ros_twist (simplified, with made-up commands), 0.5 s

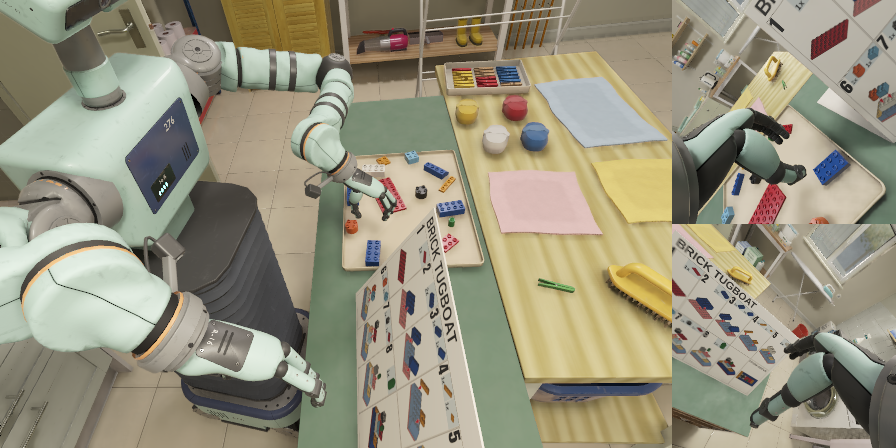R 429 -362 352, -1 0 -100, 100 0 -1, 81, tips 13 -10 103, 18 89 104, 3 90 105. L 455 71 145, -1 0 -100, -100 -7 1, 43, tips 13 -13 104, 18 -68 105, 4 -69 105. Base. Camera 570 -483 748, -23 64 -74, 97 22 -11

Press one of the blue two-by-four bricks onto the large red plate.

right_twist: {linear: {x: 0.000, y: 0.000, z: 0.000}, angular: {x: 0.00, y: 0.00, z: 0.00}}
right_gripper: {position: 0.081}
right_thumb: {thumb_x: 0.000, thumb_y: 0.000, thumb_z: 0.000}
right_index: {index_x: 0.000, index_y: 0.000, index_z: 0.000}
right_middle: {middle_x: 0.000, middle_y: 0.000, middle_z: 0.000}
left_twist: {linear: {x: 0.000, y: -0.001, z: -0.167}, angular: {x: 0.00, y: 0.00, z: 0.00}}
left_gripper: {position: 0.048}
left_thumb: {thumb_x: 0.000, thumb_y: 0.022, thumb_z: 0.002}
left_index: {index_x: 0.000, index_y: -0.008, index_z: -0.001}
left_middle: {middle_x: 0.000, middle_y: -0.002, middle_z: -0.001}
cmd_vel: {linear: {x: 0.000, y: 0.000}, angular: {z: 0.000}}
